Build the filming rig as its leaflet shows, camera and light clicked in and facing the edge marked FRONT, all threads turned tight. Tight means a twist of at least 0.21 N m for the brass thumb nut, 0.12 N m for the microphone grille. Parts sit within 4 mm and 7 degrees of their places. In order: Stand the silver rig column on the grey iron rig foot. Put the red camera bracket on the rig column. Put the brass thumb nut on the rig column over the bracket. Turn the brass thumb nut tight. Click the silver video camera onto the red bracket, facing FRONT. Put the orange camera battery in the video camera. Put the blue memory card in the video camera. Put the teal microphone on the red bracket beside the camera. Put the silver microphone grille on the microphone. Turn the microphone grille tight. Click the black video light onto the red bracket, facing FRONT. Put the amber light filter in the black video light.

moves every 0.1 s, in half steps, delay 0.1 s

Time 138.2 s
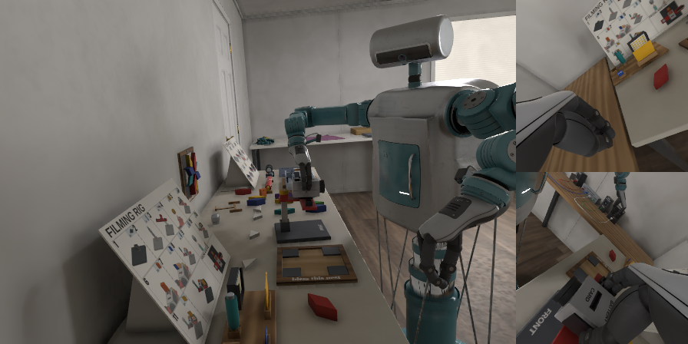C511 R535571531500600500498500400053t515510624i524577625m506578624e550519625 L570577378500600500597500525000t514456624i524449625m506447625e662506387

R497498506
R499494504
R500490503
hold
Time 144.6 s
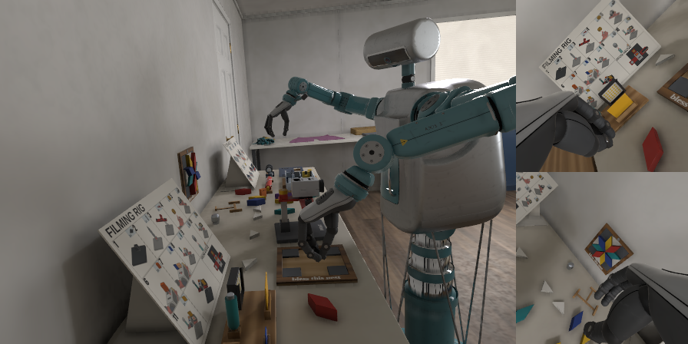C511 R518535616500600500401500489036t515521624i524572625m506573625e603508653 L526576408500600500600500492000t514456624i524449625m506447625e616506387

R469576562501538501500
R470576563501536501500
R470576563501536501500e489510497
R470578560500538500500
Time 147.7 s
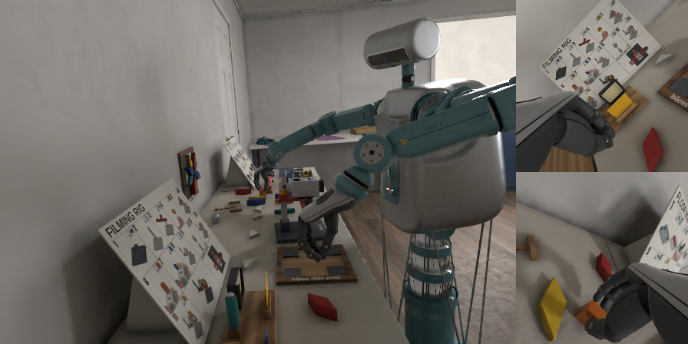C511 R496604660500600500434499575026t515527624i524567625m506567625e582529643 L526577408500600500600500492000t514456624i524449625m506447625e616506387

Rt500504500i500495500m500495500
Rt500504500i500495500m500495500
Rt500504500i500495500m500495500
Rt500501500i500499500m500499500
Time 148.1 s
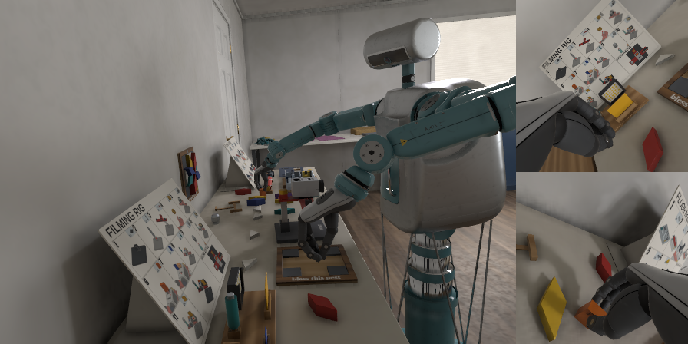C511 R496604660500600500434499575016t515531625i524561626m506561626e582529643 L526577408500600500600500492000t514456624i524449625m506447625e616506387

Rt501513496i499494498m500495497
Rt503525490i498489495m499490494
R500500500t504532485i497485493m499486492
R500490500t504530487m499486493
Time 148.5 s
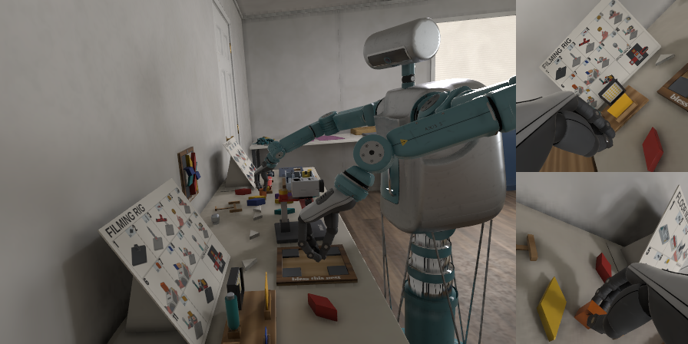C511 R496604660500600500434499575012t515533624i524559625m506560625e582529643 L526577408500600500600500492000t514456624i524449625m506447625e616506387

R501478499i496484494m499485493
R501454493500498500500
R502432483500496500500
R509418462500492500500e522460518
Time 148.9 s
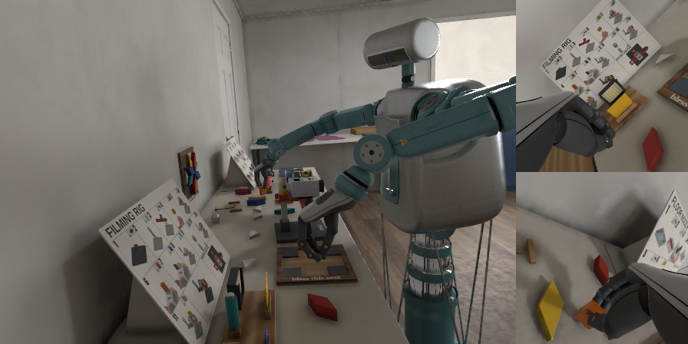C511 R497599659500600500433499574011t515534624i523560625m506559625e583527644 L526577408500600500600500492000t514456624i524449625m506447625e616506387

R514412442500488500500e524458518
R518412432500486500500e526464516
R520412430500486500500e522468512
R520414430499488499500
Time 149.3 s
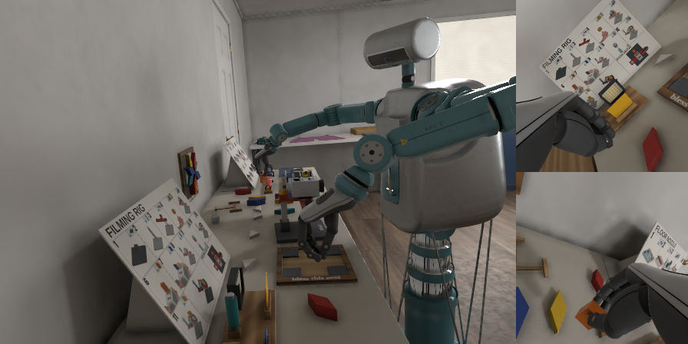C511 R499580648499600501428499569011t515534624i522560625m505559625e588519648 L526577408500600500600500492000t514456624i524449625m506447625e616506387

R518412429499488499500
R519418425500486500500t503530486
R519424419500484500500
R521432412499484499500
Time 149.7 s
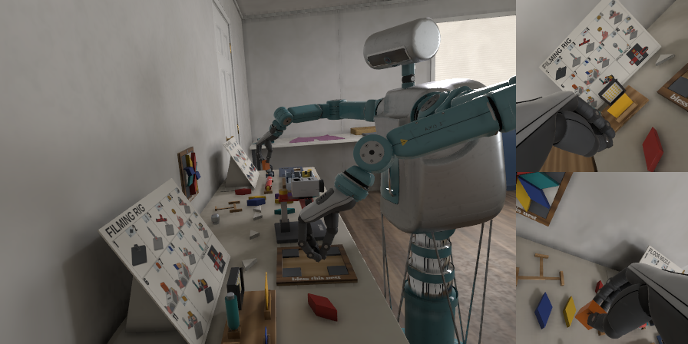C511 R503562633499600501421498562011t515534624i522560625m505559625e590513649 L526576408500600500600500492000t514456624i524449625m506447625e616506387

R523442406499482499500t502529487i498483493e486470489
R524456399500482500500
R527466396500482500500
R527480393500480500500
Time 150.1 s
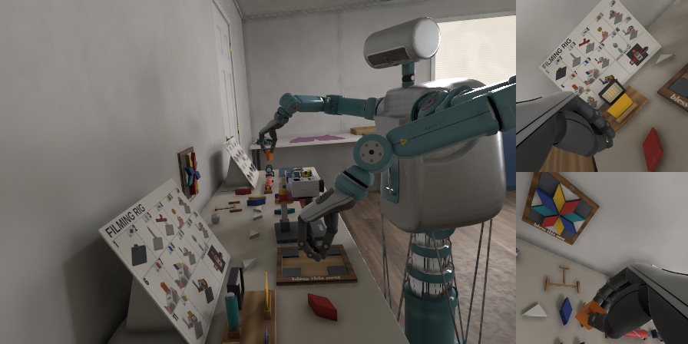C511 R508549613498600501414498551011t515534624i522560625m505559625e587508647 L526576408500600500600500492000t514456624i524449625m506447625e616505387

R527490390500480500500
R527496390499480499500e457482467
R527500390499480499500e455480460
R527500390500480500500e451484453
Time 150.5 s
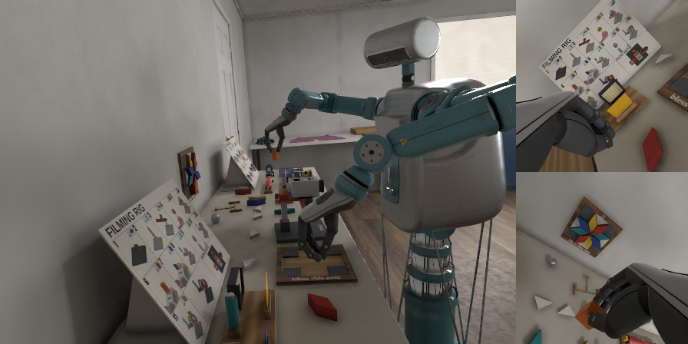C511 R514547590498600501407498538011t515534624i522560625m505559625e579505641 L526577408500600500600500492000t514456624i524449625m506447625e616506387

R528498389500480500500e449484449
R530502390500480500500e449486443
R527502390500480500500e450486439
R527500390499480499500e450490428
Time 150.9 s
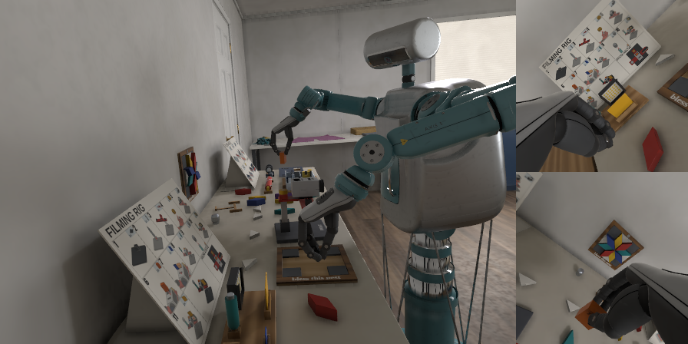C511 R519547569498600501403498526011t515534624i522560625m505559625e568501630 L526576408500600500600500492000t514456624i524449625m506447625e616506387

R527500390497480500500e456486425
R529502392499480501500
R526508400500482500500
R518526429500486500500
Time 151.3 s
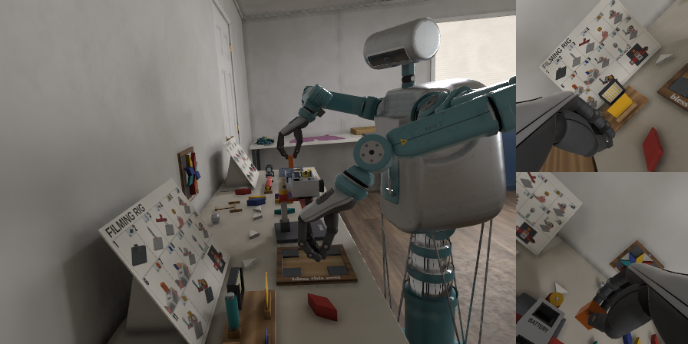C511 R525547545497600500401497511011t515534624i522560625m505559625e558498614 L526576408500600500600500492000t514456624i524449625m506447625e616506387

R509540462
R504530487497496500500
hold
Rt501529487
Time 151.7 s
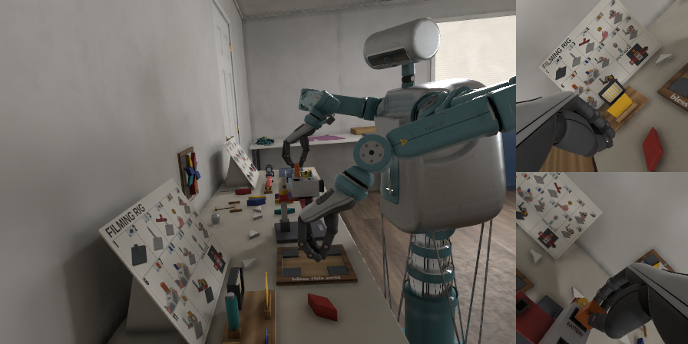C511 R529553532497600500400497502011t515534624i522560625m505559625e554501605 L526577408500600500600500492000t514456624i524449625m506447625e616506387

hold
hold
R497504500500498500500
R493508499500496500500
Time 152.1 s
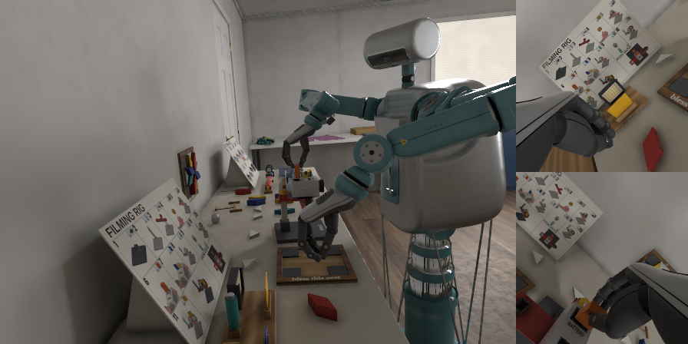C511 R529553532497600499400497502011t514534624i522560625m505560625e554502606 L526577408500600500600500492000t514456624i524449625m506447625e616506387

R496514499
R499516499
R500518500
R501518501
